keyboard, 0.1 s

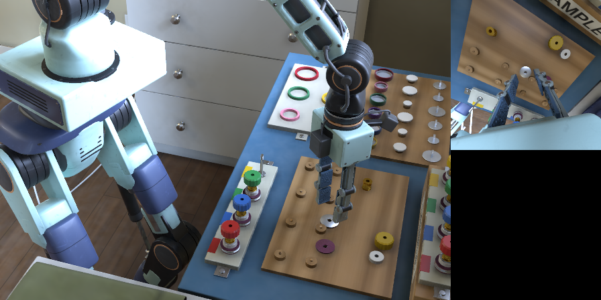R 193 813 879, 0 100 0, 44 0 -90, 43. Base. Camera 873, 0 62 78, 100 0 0

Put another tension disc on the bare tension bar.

> f7 w1
